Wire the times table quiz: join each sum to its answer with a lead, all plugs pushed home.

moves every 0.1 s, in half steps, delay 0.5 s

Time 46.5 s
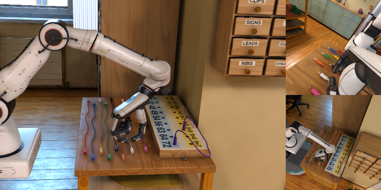C520 R493656542507598479405500469003t524549655i525585657m509562605r486557594l470555584e423559557

R503500488500488500500
R504502486500486500500
R504508485500486500500
R504514486500488500500
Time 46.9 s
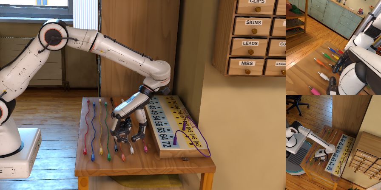C520 R493656542507598480405500469003t524549655i525585657m509562605r486557594l470555584e423558557

R501518490500490500500
R500518494500494500500
R499516498
R498516499
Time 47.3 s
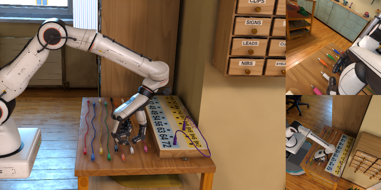C520 R494656539509598481409500460003t524549655i525585657m509562605r486557594l470555584e422558557

R498512499
R498508499t500503500i500497500
R498502499t500505500i500495500
R498500499t500504500
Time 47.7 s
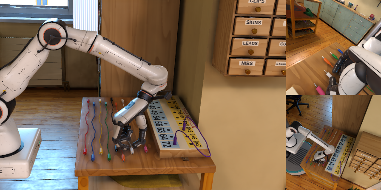C520 R495661537509598481411500454003t524549655i525585657m509562605r486557594l470555584e422558557

Rt500499500i500499500
Rt500503498i501496498m500500499r500500499l500500499
R499500498t501507497i502492496m500500496r500500496l501500496
Rt501510496i502489495m500500495
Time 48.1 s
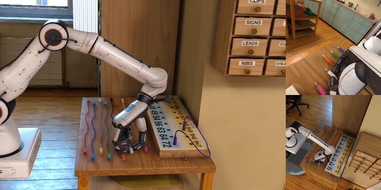C520 R495663537510598481411500454001t525550654i526583657m509562605r486557594l470555584e423559557

Rm500500495r500500496l501501496
R498498499t501509496m500500496r500500496l501501496
Rm500500496r500500496
Rt502510496m500500496r500501496l500501497
